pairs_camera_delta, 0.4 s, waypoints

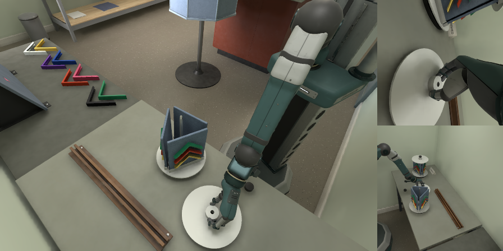R 81 287 643, -47 56 68, -7 75 -66, 36, tips 15 18 124, 22 70 126, 4 69 125. Base. Camera 706, 3 -66 -75

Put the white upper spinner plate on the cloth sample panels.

position x=-5 y=-120 z=-78 rotation rx=+0.4 ry=+2.4 rz=+1.8 grip=-15 thumb thumb_x=+2 thumb_y=+20 thumb_z=-4 index index_x=-1 index_y=-13 index_z=-4 middle middle_x=+0 middle_y=-6 middle_z=-2 | base forward=+0 left=+0 turn_left=+0.0
